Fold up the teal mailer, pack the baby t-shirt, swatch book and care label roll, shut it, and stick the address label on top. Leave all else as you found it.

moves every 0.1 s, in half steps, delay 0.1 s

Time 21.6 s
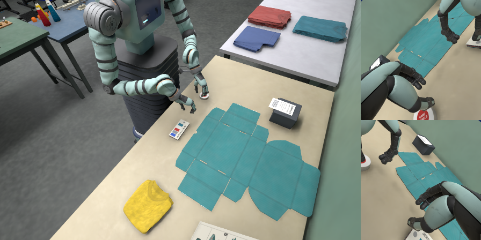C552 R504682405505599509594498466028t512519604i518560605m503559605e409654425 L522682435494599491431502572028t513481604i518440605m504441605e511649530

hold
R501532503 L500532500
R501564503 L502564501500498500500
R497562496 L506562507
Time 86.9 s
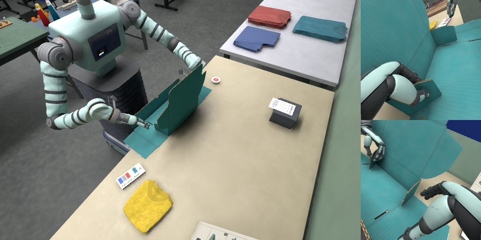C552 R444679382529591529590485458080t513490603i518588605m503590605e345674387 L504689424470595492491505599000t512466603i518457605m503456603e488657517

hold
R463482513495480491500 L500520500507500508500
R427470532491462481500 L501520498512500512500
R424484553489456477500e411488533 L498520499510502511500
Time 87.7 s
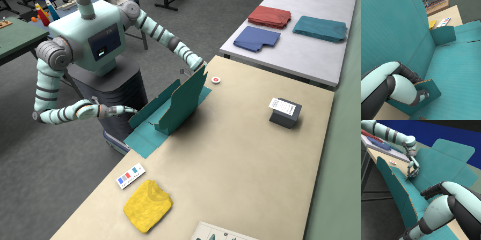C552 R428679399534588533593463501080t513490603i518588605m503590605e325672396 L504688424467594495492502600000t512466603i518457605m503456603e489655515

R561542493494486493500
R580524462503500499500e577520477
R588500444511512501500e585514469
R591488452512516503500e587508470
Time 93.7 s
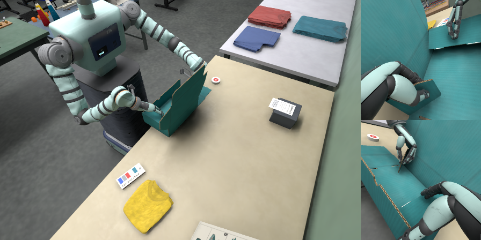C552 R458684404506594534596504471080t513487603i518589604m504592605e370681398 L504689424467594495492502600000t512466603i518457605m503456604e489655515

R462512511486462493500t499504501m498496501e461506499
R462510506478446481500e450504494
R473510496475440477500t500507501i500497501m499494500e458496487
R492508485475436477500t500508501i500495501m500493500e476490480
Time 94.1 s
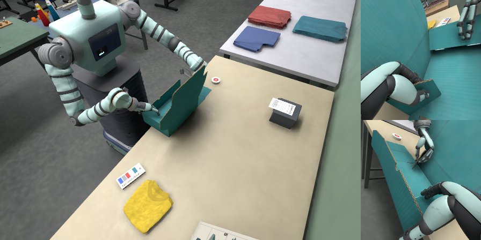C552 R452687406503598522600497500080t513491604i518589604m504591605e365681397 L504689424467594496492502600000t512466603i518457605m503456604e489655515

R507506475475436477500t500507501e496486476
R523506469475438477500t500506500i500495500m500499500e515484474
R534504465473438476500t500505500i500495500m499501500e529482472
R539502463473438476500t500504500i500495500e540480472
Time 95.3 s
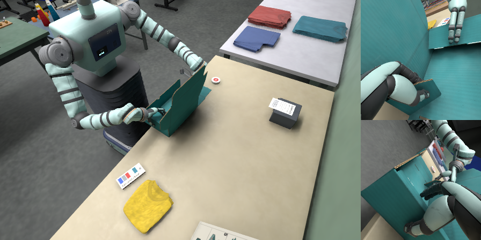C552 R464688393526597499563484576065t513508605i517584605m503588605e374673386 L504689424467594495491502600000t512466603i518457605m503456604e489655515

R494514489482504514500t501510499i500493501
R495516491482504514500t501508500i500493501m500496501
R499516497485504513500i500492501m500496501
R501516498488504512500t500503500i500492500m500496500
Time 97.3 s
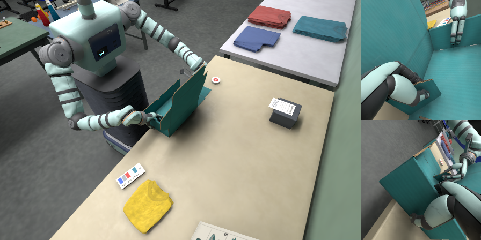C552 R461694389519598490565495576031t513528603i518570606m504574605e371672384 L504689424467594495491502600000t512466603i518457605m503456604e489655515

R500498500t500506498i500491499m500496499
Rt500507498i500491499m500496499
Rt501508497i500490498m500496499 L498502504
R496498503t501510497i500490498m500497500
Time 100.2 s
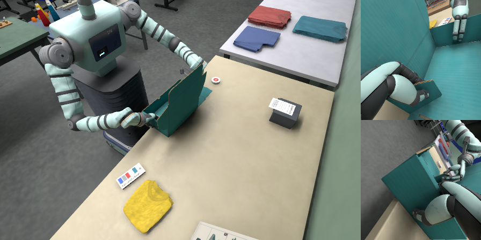C552 R460694388521598493564491576010t514536602i518558605m504560603e370673384 L505688424467594495491502600000t512466603i518457605m504455604e489655515

R500496504504500497500 L497516501
Rt502525486i499482494m500495499 L497518501
R503496504501500498500
L499516502
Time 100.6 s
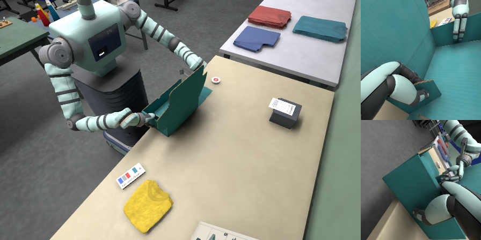C552 R460694389522597495564490576008t514537602i517557604m504559604e369673385 L505689424468594494491503600000t512466603i518457605m504456603e488656515

Rt502524486i500486495
hold
R501502503500500500500t501518491i500491497m500501500
R497514501496502503500t500514494i500493499m500502501
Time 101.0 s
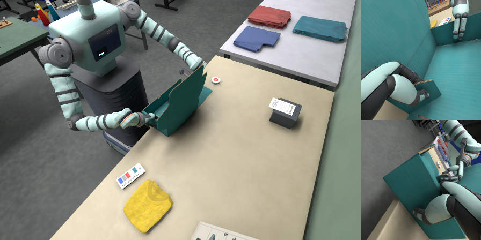C552 R460694389522597494564490576004t514538602i517554604m503556603e369673385 L505689424468595494491503600000t512466603i518457605m504456603e488656516

R497520501t499510496i500495499m500503501
R499524502496500503500t500507497i501495499
R502526501t502505498
R500528500t502505498i500495498m500501500
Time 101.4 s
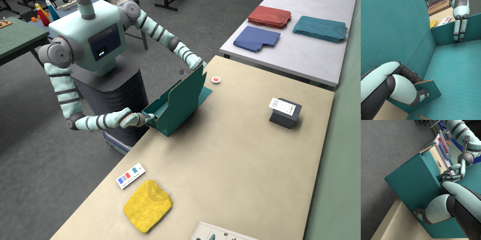C552 R459695389521597493565491575005t512539602i517556605m503559604e369673385 L504689424468595494491503600000t512466603i518457605m504456603e488656515

R500528500t502504499i500496499
Ri500497499m500502500
Rt502504499
hold
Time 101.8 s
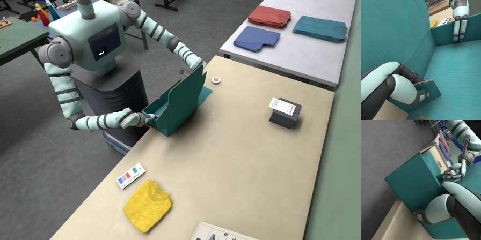C552 R459696389520598493566491575008t512537602i518555604m503560604e369673385 L504689424468595494491503600000t512466603i518457605m504455603e488656515

hold
R500518500t502513495i500491498m500496500 L499512502
R500508500t504523487i499485494m500492498 L497508505
R500502500496494498500t504525486i499483494m500492498 L493506510503496504500
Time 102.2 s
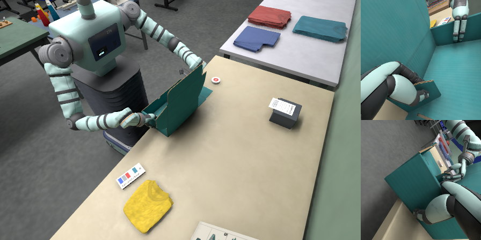C552 R459695389520598493565492575008t512538603i518555604m503561604e369673385 L504689425468595494491503600000t511466603i518457605m504455603e488656516

R503502499498488499500t504525485i499482493m500494498 L486506516503490504500
R504502497498486499500t504525485 L483506518503486504500
R505502498498484499500t504526485 L483506518501484503500
R505502498498488499500i500482493 L485506513501488503500
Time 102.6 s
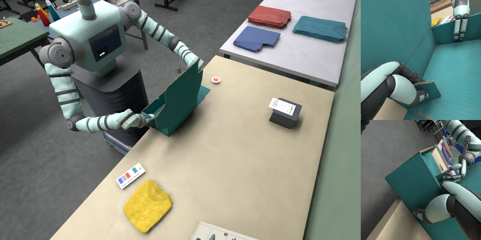C552 R459695388521598495559492580004t513538602i517554604m503556603e370672383 L502689427469595493483502598000t511466603i518458605m504454604e488657521

L490506506
hold
hold
R501504503497500501500 Lt507474486i498519490
R500508504488504507500 L497504501t503487495i499509496m500505498
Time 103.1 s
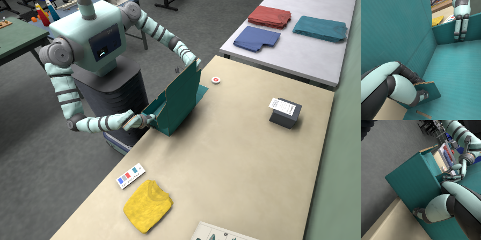C552 R460695388521598495556492583004t514539603i519554605m503556603e371671382 L501689429469595491479502598000t510465603i518458605m504454604e488658524

R502512505478510514500e514500504 L498502504t500501500i501500500m500501500
R501516507474512517500 Li500499500m500499500
R502518505474510517500 Lt500501500i500498500m500498500
R501518503483506512500 L500496500t501501500i500498500m500498500
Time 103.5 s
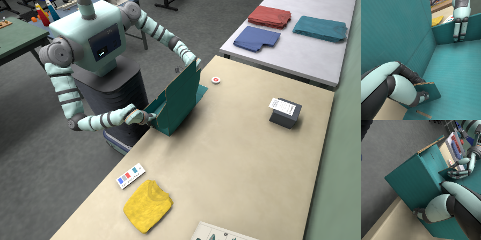C552 R460696388513597481561507579003t513538603i519554604m503555603e373670382 L501689429468594492479502598000t510468603i519457605m504453604e488658524

L501486498t501503500i500497500m500497500
R498516499 L503466499t502510500i500489500m500491500
L502446501t502511501m500492501
L497436512t503510501i500491500m500495501
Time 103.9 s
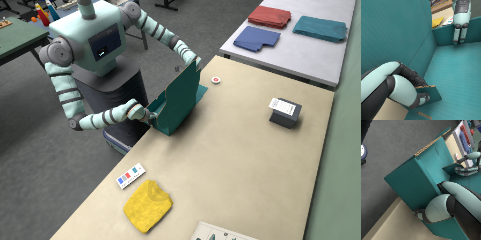C552 R460696388508596474563515576004t513538603i519553604m503555602e375669381 L501686429468594492479501598009t511472604i518452605m504449604e489657524

L495434524496500498500t502499501i499504500m500502501
L511442534482496487500t501494500i499505500m500504500
L530450539469492472500t500493500i500505500m500505500
L540452543463492467500t500494500i500506500m500505500
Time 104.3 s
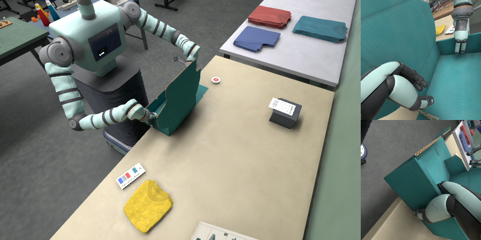C552 R460696388508596475563515577004t513538603i519553604m503555602e375669381 L502672434473595485478509597017t513477605i518449605m504446605e492653531

L541458539461492466500t499495500m500505500e463538560
L547474527463492467500t500495500i500506500m500505500
L553490509467492471500t500495500i500505500m500505500
L560502484474496475500t500495500m500505500
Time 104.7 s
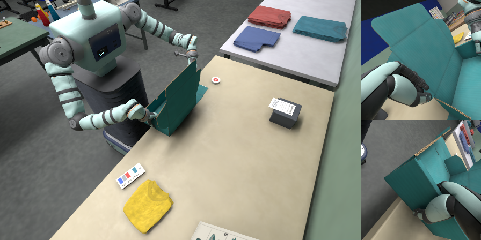C552 R460696388508596474563515576004t512538603i519553604m503555602e375669381 L512663441498590457479541589004t513470605i518454606m504452605e485660543

L564506464483498479500t500495500i500503499m500505500
L559510455490498484500t500494498i499506498m500502499
L547510460493498488500t502481492i499513494m500505497
L506502496500500500500t503478490i498515493m500506497
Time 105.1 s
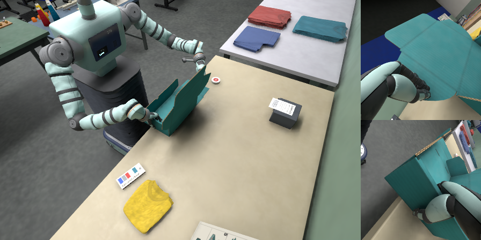C552 R460696389508596474563515576004t512538603i519553604m503555602e375669381 L524664436511583445484556581000t513466605i518457606m504458605e483663537

L461494537509500513500t502487495i500510496m500502499e493500539
L437496563515500525500t502496499i502503499m500499501e491496562
L431502571517500530500t501499499i501502499
L443508564515500525500m500499500
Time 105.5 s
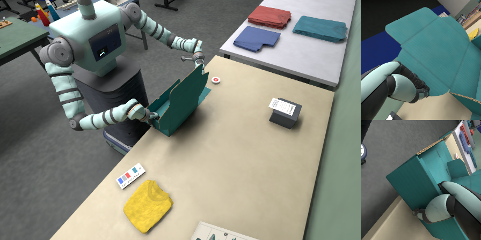C552 R460696389508596475563515576004t513538603i519554604m503555602e375669381 L522664438509585447482553583000t512463604i517458605m504459604e482663543

L455510554511500519500
L452510559508500515500
L445510569508500515500
L442512572508500515500e461488573
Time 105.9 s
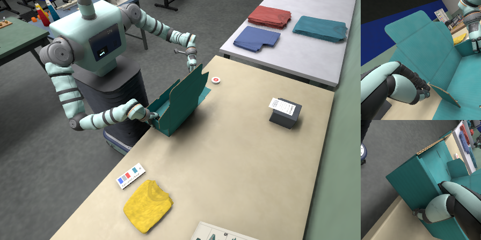C552 R460696389508596475563515576004t513538603i519554604m503555602e375670381 L510667452495589455474542587000t512465604i519458605m504458604e479660557

L440516571508500515500e456488570
L440524571511500514500e454486569
L443530568511500514500
L452534555508498515500
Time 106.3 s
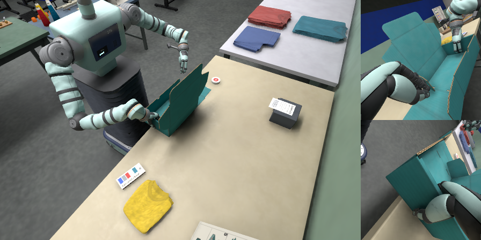C552 R460696389508596474563515576004t513538603i519554604m503555602e375669382 L498670469486591461469534589000t512465604i519458605m504458604e469657573

L463536542507498514500
L478524523505500509500
L492508507
hold
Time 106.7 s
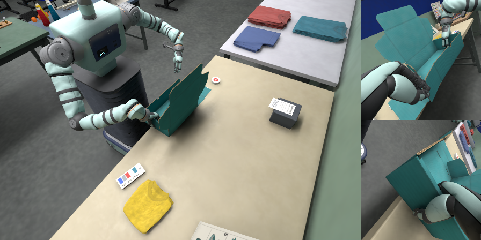C552 R460696389508596474563515576004t513538603i519554604m503555602e375670381 L488678480477591465465526590000t512465604i519458605m504458604e461656582

hold
L510506489502506501500
L514518480502510501500
L494532475499506497500
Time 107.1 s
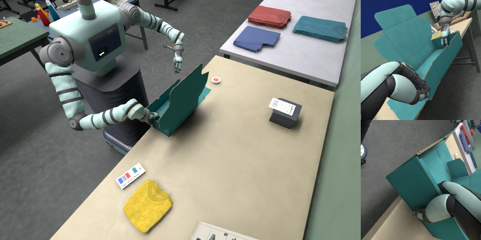C552 R460696389508596474563515576004t513538603i519554604m503555602e375670381 L489679480476591467467525591000t512465604i519458605m504458604e462656581

L479540470497502496500
L509532447497500496500e506542450
L550520422499500497500e540538419
L553512410505500498500e557524407
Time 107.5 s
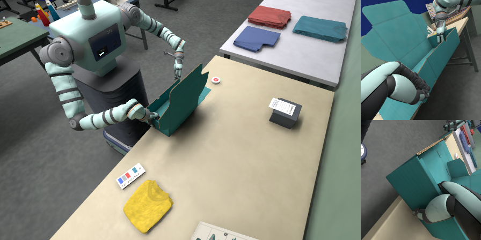C552 R460696389508596474563515576004t513538603i519554604m503555603e375669381 L489687472477591466470527592000t512465604i519458605m504458604e463663573

L533506407512500499500i499503499
L500502405513500501500
L472500409514498502500
L452498420516500503500
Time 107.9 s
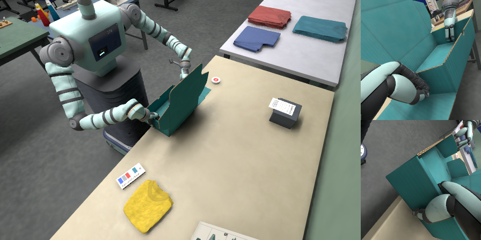C552 R460696389508596474563515576004t513538603i519554604m503555602e375669381 L497689455476593471471522593000t512465604i518458605m504458604e475666553

L443496433515500505500e511510430
L444496449510498507500
L447496466506498507500
L455498488503494504500
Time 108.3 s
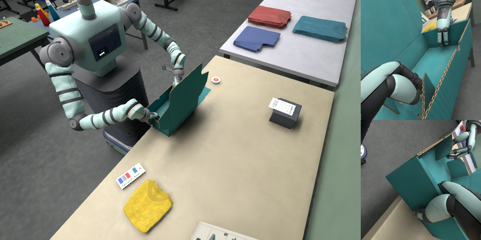C552 R460696389508596474563515576004t513538603i519554604m503555602e375669381 L486690439473595481470510595000t512465604i518458605m504458604e478668538

L464498505500490500500t502487495i499509497m500503499
L472500509500490500500t504476488i498516492m500507496
L480502506500492500500t505470483i497522488m501510495
L488502501m501509495
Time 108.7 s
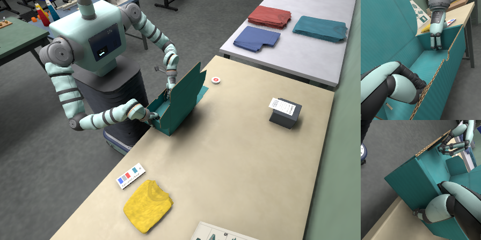C552 R460696389508596475563515577004t512538603i519553604m503555603e375669382 L477689437472594481463508593000t511462603i518459605m503459604e475671537

L500500504t506475485i498518489
L529492527490500498500t506477486i498517490
L559484554478502496500t504482490i499512494m499507497
L566482575468506494500t502489494i500507497m498503498e478484598
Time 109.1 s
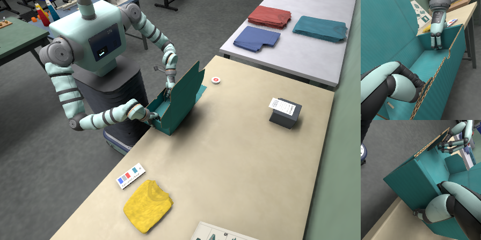C552 R460696389508596475563515577004t512538603i519554604m503556603e375670382 L478689440473594478462511592000t511459602i517463604m505459604e474671541

L563484587463508494500t501498498i501502499m498501500e466482606
L552488597460510496500t500505500i501497501m500499501e455478605
L543490597458508500500t499504500e446486587
L537480571467496509500t499503501m500499501e457494553
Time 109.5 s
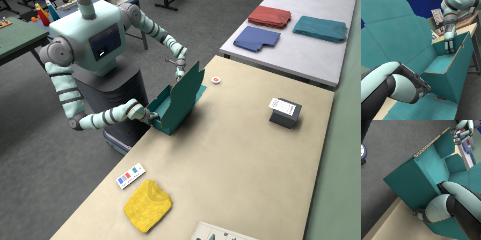C552 R460696389508596475563515577004t512538603i519553604m503556603e375669382 L491686458474586455468536588000t512459601i520462604m503458605e467667564

L536470541480484519500e478494527
L540462532485476528500t499502501
L547460540483472532500
L553470556477474531500
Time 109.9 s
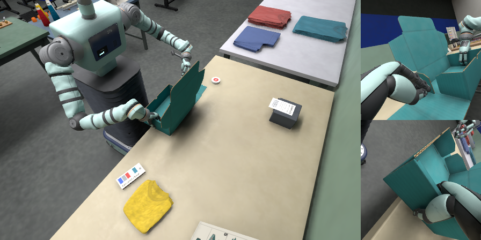C552 R460696389508596475563515577004t512538603i519553604m503556603e375669382 L500679470470571437454547575000t511460601i520460605m503458605e461665573

L554488569475480526500
L539524572476498509500t499503500
L520560565481514489500
L502580552486524473500i501499500
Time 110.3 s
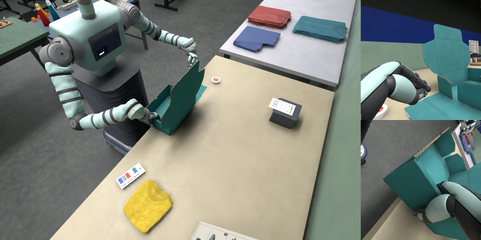C552 R460696389508596475563515577004t512538603i519553604m503556603e375669382 L510676482468555423437548561000t511460601i520460605m503458605e454668574

L491586538489530466500i501498501
L485580526494530466500i501498501
L483568517497526470500
L488540507500516482500e509510476
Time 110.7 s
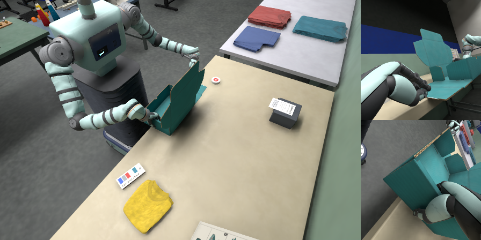C552 R460696389508596475563515577004t512538603i519553604m503556603e375669382 L510695494464554424463567565000t511462601i521458605m503458605e453674565

L495510502501506494500
Li500501500
hold
L499498497i499501500
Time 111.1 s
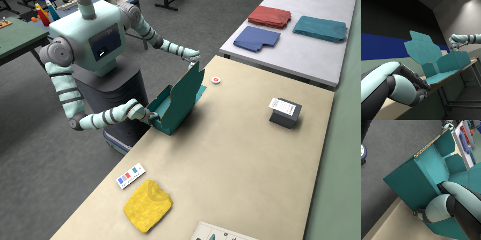C552 R460696389508596475563515577004t512538603i519553604m503556603e375669382 L509701495463556426473570566000t511462601i521458606m503458606e455675562

Lt498500501
L500498496m500501500
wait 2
Lm501501499
Li500501500
hold
L494516489i499501500m500501499
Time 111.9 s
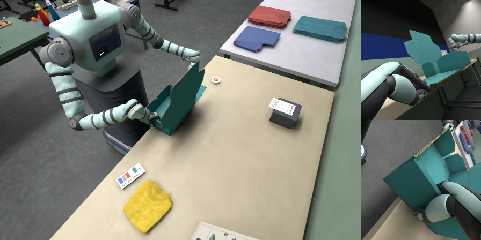C552 R460696389508596475563515577004t512538603i519553604m503556603e375669382 L509701495463556426473570566000t510462602i520459605m503457606e455675562

L483546470
L473548454
L466526446
L470484455502502496500
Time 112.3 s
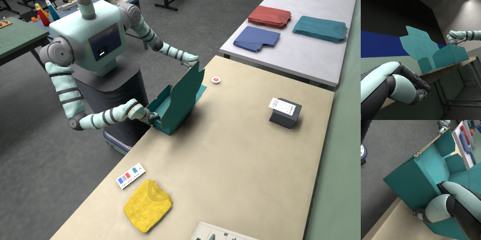C552 R460696389508596475563515577004t512538603i519553604m503556603e375669382 L506708489463556426473570566000t510462602i519460605m503457606e453678557

L483432474503502495500
L493406488504504491500t499504501i500498501m500498501
L494408489504506486500t499518502i502486503m499484502
L496418480504508482500t499533502i502470503m498469502
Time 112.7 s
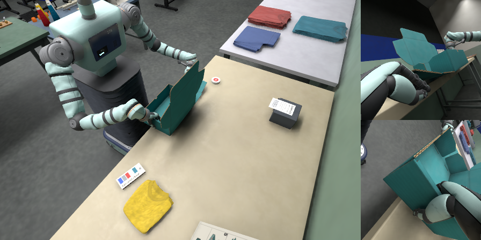C552 R460696389508596475563515577004t512538603i519553604m503556603e375669382 L502697483464559428478569568000t510462602i519459605m503457606e450678560

L499426469503512475500t500534500i501469501m499468500
L500432458503516470500t501523499i499480499m500477497
L498436448506518469500t502511499i497488497m502486495
L495442440506518468500i498491498m502493497
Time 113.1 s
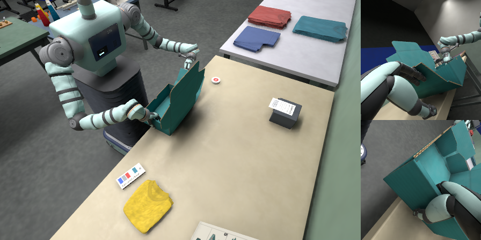C552 R460696389508596475563515577004t512538603i519553604m503556603e375670382 L502681477470568433497569572056t509496604i520430608m501425607e457675561

L490452436506518468500t501501500i499495498m502495498
L489462433506518469500m502498500
L489470433506520474500t501500500i499498499m500502501
L489478435505520476500m500503502
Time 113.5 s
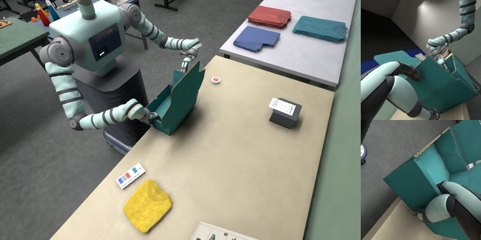C552 R460696389508596475563515577004t512538603i519553604m503556603e375669382 L501672465477577440520564574066t511500604i519423606m504418604e468671554

L489486439507518477500t502499501m499504501
L491492445509516476500t501499501
L497498454514514476500
L499504460514510480500
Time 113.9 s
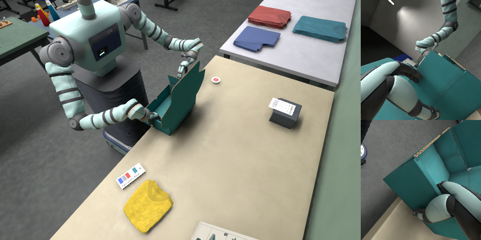C552 R460696389508596475563515577004t512538603i519553604m503556603e375669382 L498669450485584448545553572064t512499604i518423605m503422605e478667544

L494512462513506486500
L488522464513500491500
L487526467514496489500
L488528474514496489500
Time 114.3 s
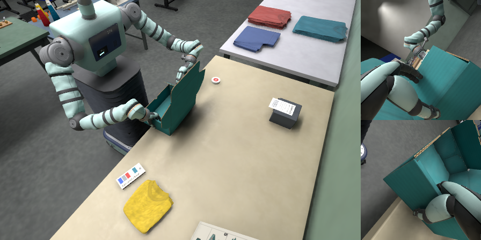C552 R460696389508596474563515577004t512538603i519553604m503556603e375669382 L498672443493590457554540574064t512499605i518422605m503422605e482664536

L489530481513496491500i499499501e496506480
L491532487513496491500e494508484
L493534492512496493500e494506489
L497530501512498493500t500496500i501503500m500505500
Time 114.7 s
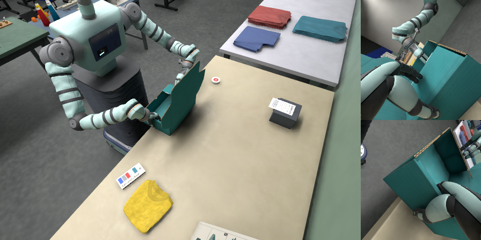C552 R460696389508596475563515577004t512538603i519553604m503556603e375669382 L495679439501594466555528579064t512499605i517421606m503422605e481665533

L504528511512498493500
L505526513512496493500t500496500m500505500
L501526507512496493500t500496500i501501500m500502500
L499524502513498491500t500496500i500499500m501500500
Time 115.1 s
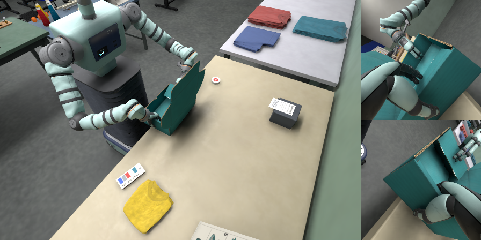C552 R460696389508596475563515577004t512538603i519553604m503556603e375669382 L496685440506596474554519582060t513496605i517422605m503425605e481666533

L499522497513498491500t500496500i500499500
L499522497516496490500t500496500
L499518497516496490500t500496500
L499514497513498491500t500496500
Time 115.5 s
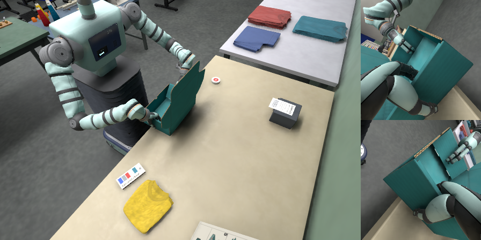C552 R460696389508596475563515577004t512538603i519553604m503556603e375669382 L496690441513598483553507584056t513492605i518421605m504424605e481665532

L499512497513498491500t500496500
L499508497512496493500
L498506499509498495500t500497500
L500504500506500496500t500497500
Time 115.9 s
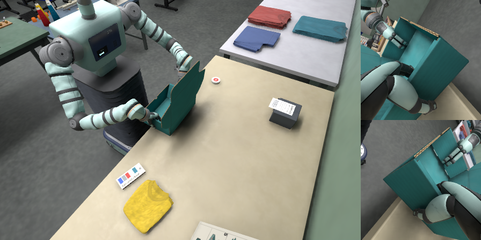C552 R460696389508596475563515577004t512538603i519553604m503556603e375669382 L496693441520598494551495586052t513487605i518421605m504424605e483664530

L503502504501500498500t500495499i500505500m500503500
L506502507496500503500
L506502510492502507500t500496499i500506500m500505500
L506498510489502506500t500497499
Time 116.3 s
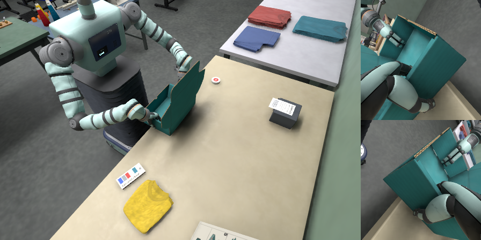C552 R460696389508596475563515577004t512538603i519553604m503556603e375669382 L497694442521598496551493586046t513483604i518423605m504425605e483664530

L506498510489502506500t500497500i500505500
L506498510490502506500t500497500m500504500
L505496509492502507500t500497500i500504500m500504500
Lt500496500i500505501m500505500
